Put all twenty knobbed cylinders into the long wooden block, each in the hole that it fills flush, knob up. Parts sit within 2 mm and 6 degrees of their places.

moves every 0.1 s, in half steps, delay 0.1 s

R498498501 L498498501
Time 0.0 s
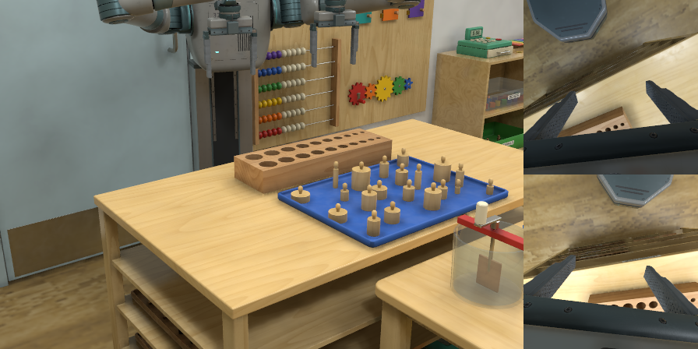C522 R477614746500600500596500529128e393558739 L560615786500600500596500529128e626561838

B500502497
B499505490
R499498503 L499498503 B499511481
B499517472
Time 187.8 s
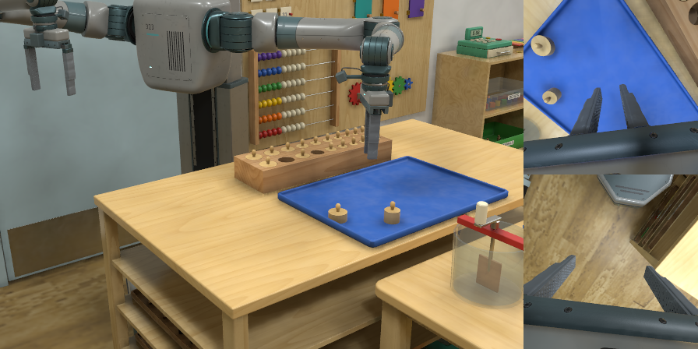C522 R353614698500600500587500451128e290558754 L572647639499600501495499600033e586581720

L525538375
L525538375
L525538379
L520532396
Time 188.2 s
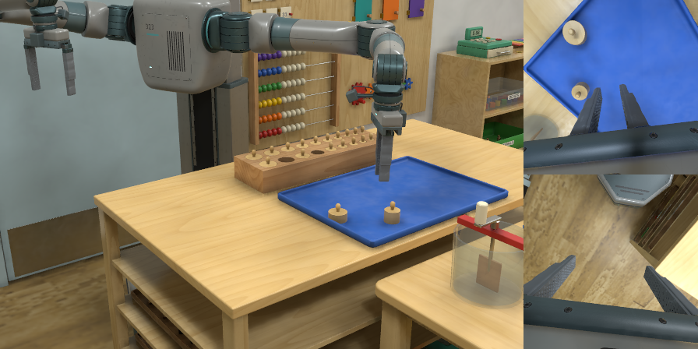C522 R353614698500600500587500451128e290558754 L575653620499600501495499600033e580581704

L515524422
L511512455
L506504481
hold
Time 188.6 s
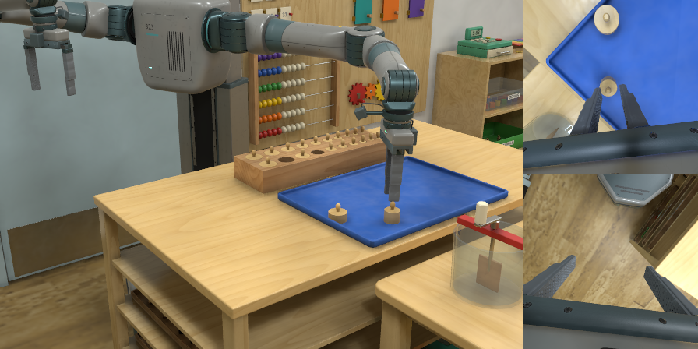C522 R353614698500600500587500451128e290558754 L578658604499600501495499600033e570582688

hold
hold
L501520504500500500490
L501538504
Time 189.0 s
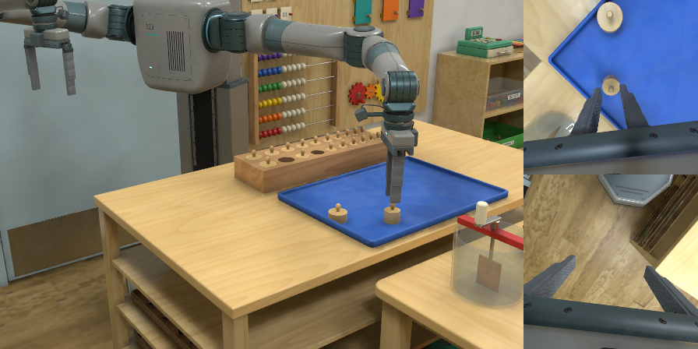C522 R353614698500600500587500451128e290558754 L579659603500600500495500600033e570582688

L501538504
L501522502
hold
hold
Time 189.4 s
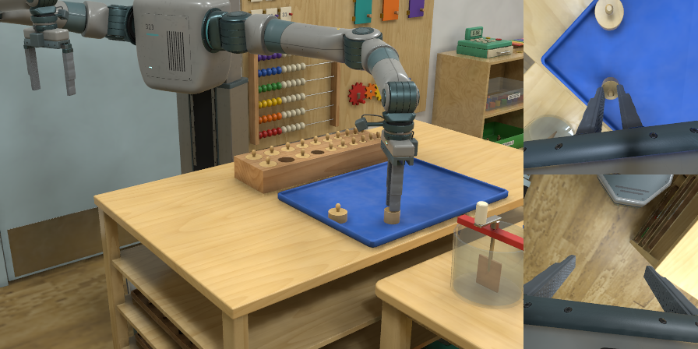C522 R353614698500600500587500451128e290558754 L579665604500600500495500600023e570583687

hold
L499496503500500500476
hold
hold
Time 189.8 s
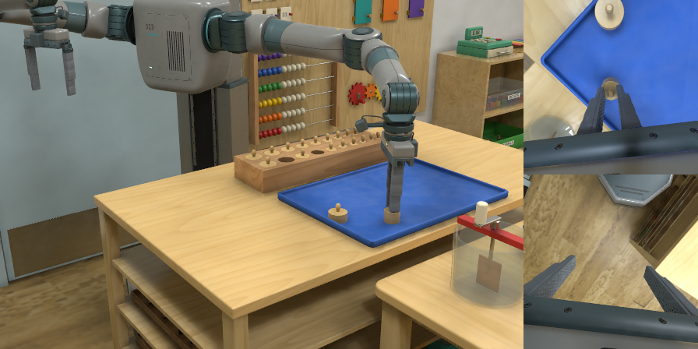C522 R353614698500600500587500451128e290558754 L579665604500600500495500600010e570583687

hold
L499480503
L499452503
L493428515
L484416538
